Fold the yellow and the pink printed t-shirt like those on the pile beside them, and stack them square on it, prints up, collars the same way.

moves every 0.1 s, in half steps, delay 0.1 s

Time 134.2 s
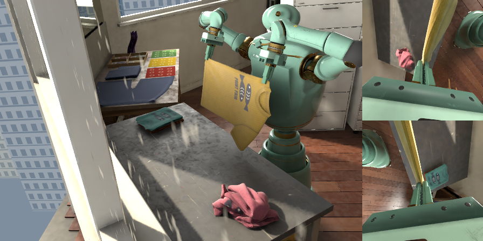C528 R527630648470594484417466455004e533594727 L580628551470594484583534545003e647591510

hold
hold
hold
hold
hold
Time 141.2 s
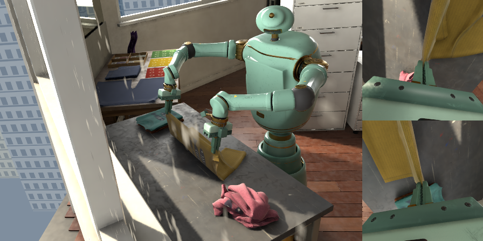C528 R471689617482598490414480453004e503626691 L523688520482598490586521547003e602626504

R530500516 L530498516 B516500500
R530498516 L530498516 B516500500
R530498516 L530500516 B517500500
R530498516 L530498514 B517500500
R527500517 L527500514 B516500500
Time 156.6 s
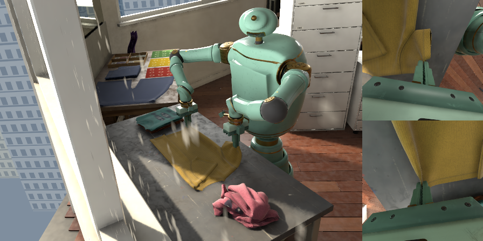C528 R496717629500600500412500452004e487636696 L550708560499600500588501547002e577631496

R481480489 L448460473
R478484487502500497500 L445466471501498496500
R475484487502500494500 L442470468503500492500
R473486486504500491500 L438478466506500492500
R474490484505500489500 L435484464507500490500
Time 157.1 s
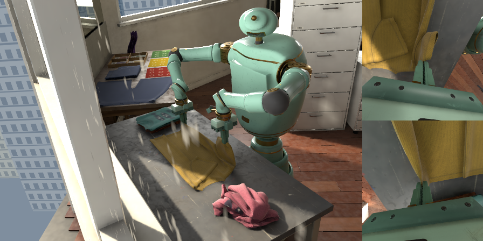C528 R490712625503600501412503452004e486633694 L536698552503600501588497547002e577623496

R474494484506500487500 L435492464506500487500
R474498484506502487500 L434500465506500487500
R473502486506502487500 L436508466505500489500
R475504487507500490500 L440514467505500489500
R478508489507500490500 L443522469504500491500
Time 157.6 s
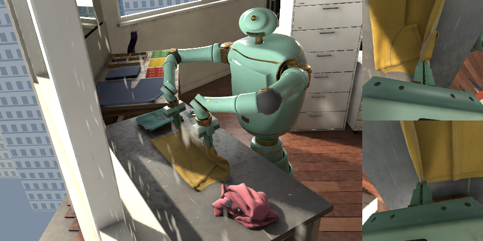C528 R483711621514599507413516453004e484633686 L518696543514599508587484547002e570625500

R479512488505500489500 L446528472504500491500
R481514489504500491500 L454534475503500492500
R484516491505500493500 L459540478502500494500
R487520494503500495500 L467546481503498495500
R491522496503500495500 L474550484502500497500
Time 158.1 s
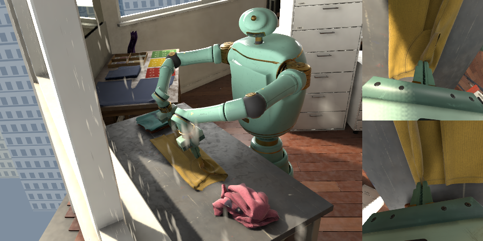C528 R477714618523597513415526454004e482635677 L505704535523596513585474546002e560633510

R493524495 L483552490500500497500
R497522498501500498500 L491550496
R500514500 L497532498
R500504500 L500512500
hold
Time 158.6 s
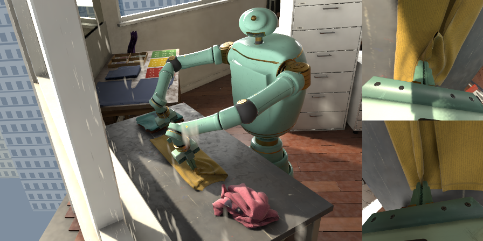C528 R476720617526596514416530455004e482639673 L500716533526596514584470546002e555643518

hold
hold
R496498499498500503513 L495498497499500502514
R491496496497500505529 L490496493498500506531
R487494494495500507500 L489496495497500508500
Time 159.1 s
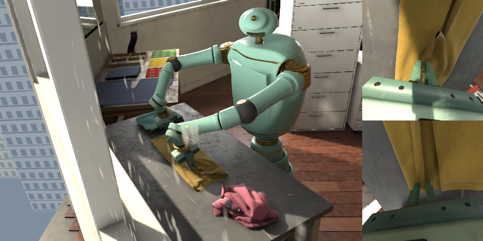C528 R475720617524596513415528454030e483639674 L499716532524596513584472546026e555643518

R489494492494500508517 L489496495494500508516
R490494493496500509500 L489496495494500508500
R489490495496500509500 L489492495496502509500
R491470496492506514500 L490472493494506515500
R495448497491512520500 L493448495489510522500
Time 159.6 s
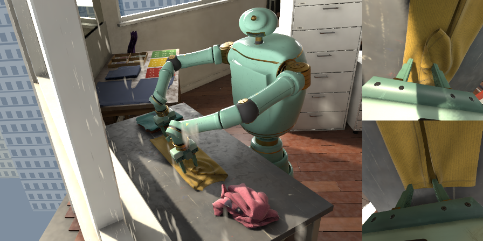C528 R471718615517598509413519454050e482638675 L496715531517598509587481546049e556641516

R497436498490512525500 L495436497488512524500
R500438497489514522500e502456531 L494440498489514522500e525454469
R511456488494522513500e500466510 L490460503495522514500
R525476476499532504497 L490478510499532504497
R531486470500536500500 L488486514500536500500
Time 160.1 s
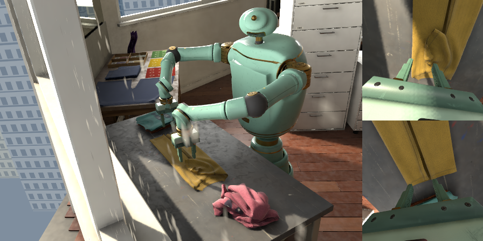C528 R472704613500600500405500468050e483629682 L494701531500600500595500532049e562631508

R532484469500534500500 L488486514500536500500
R535484471501534498500 L488486516500536500500
R535486471501536498500 L490488515500534500500
R534488470500536500500 L488488514500534500500
R532486469500534500497 L488486514500536500497
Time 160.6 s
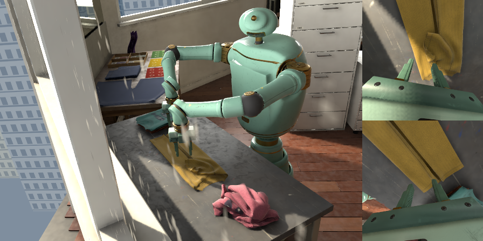C528 R481701605500600500400500502047e482624675 L491698534500600500600500499046e559632511

R532486472500534500500 L490486515500536500500
R532484472500536500500 L490486515500534500500
R534484470500536500500 L490486515500534500500
R534486470500534500500 L488486514500536500500
R532486472500534500500 L488488514500536500500
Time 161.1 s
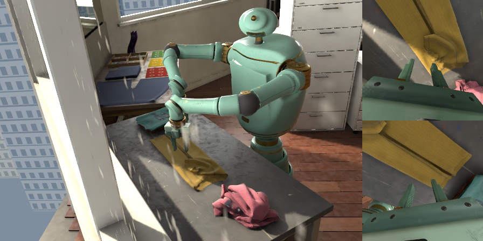C528 R489697596499600500406499534044e482619666 L487694538500600500594500466043e556632514

R532486472498536499496 L490486515500534500497
R534486470498534499500 L490486515500534500500
R534486470501534498500 L488486514502536501500
R534484470501536498500 L488488514502534501500
R532486472500536500500 L488488514500534500497
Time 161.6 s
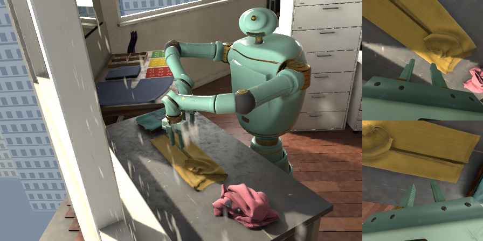C528 R498693588500600500422500563040e484614656 L484691542500600501577500437040e553633518

R532486472500534500500 L488486516500536500500e487492518
R532486472500534500497 L490486515500536500500
R532484469500536500500 L488486514500534500500
R530486472500532500500 L489488512500532500500
R519490484500520500500 L494492508500520500500
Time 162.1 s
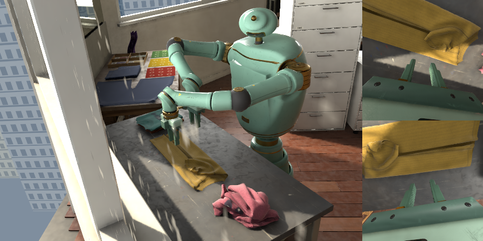C528 R507689580500600500447500585037e488607645 L481688545501600500553500415037e550632523

R508496496 L499496504
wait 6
L502498501
hold
hold
hold
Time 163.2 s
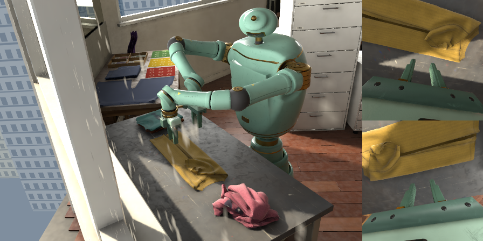C528 R508689578500600500452500588037e489606643 L480687546501600500548500412037e549632525

B500497500
B500489500
L500498503 B500478500
B500466500
B500456500
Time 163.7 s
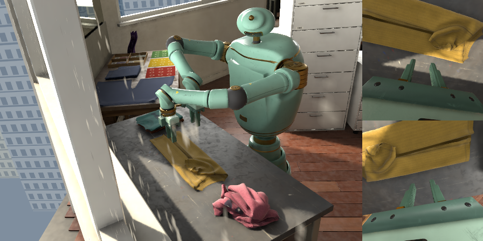C528 R505689584500600501452499588037e487606647 L477687552500600501548500412037e547632529

B500450500
B500446500
B500444500
B500444500
B500448500
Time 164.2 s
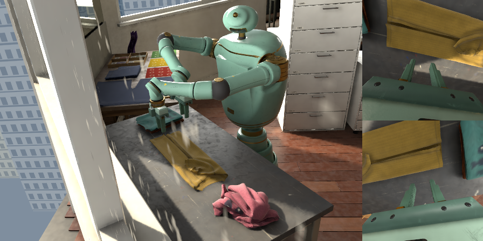C528 R492689609500600500452500588037e474606671 L464687577501600500548500412037e534632552

B500456500
B500465500
B500476500
B500488500
hold
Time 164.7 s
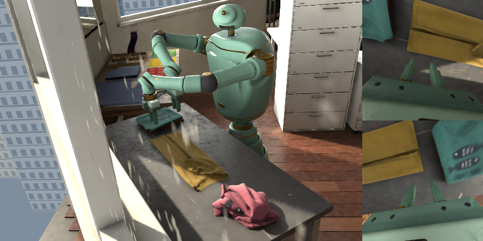C528 R482689626500600500452500588037e464606690 L454687594501600500548500412037e524632571

hold
hold
hold
hold
hold
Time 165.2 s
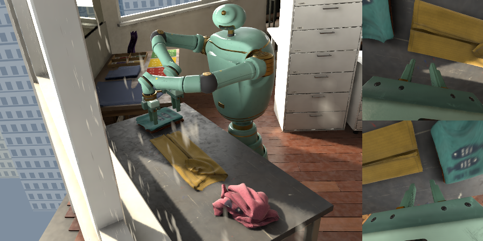C528 R482689626500600500452500588037e464606690 L454687594501600500548500412037e523632572

R500534490 L496534512
R499568480500500500503 L491570526500500500503
R497584476 L489586529
R497584476 L489582529499500502500
R500584476 L489582529
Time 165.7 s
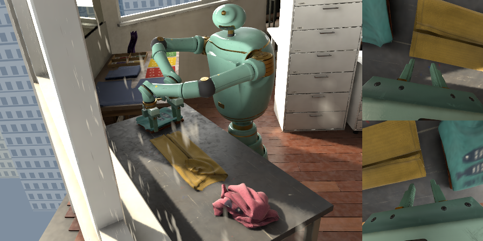C528 R482703622500600501452499588040e463614685 L452702598501600500548500412040e522639577

R501580478 L490580527
R499570487 L494570518
R499554494 L498554506
R501538498 L499536502
R502524501 L500522500
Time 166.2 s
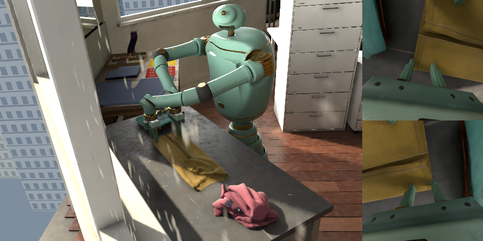C528 R482721618500600501452499588040e465629679 L451720603501600500548500412040e520650588

R502512501 L500510500
hold
hold
hold
R502506501500502500493 L500506500500500500492
hold
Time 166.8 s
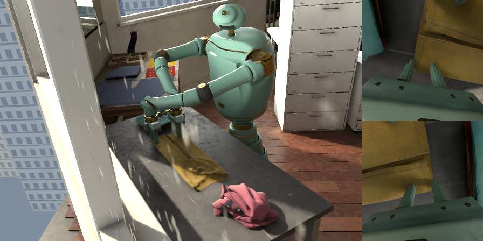C528 R482723618500600500452500588040e465631678 L451721603500600500548500412040e520651589

hold
hold
R500506503500498500494 L501506498500500500495
hold
hold
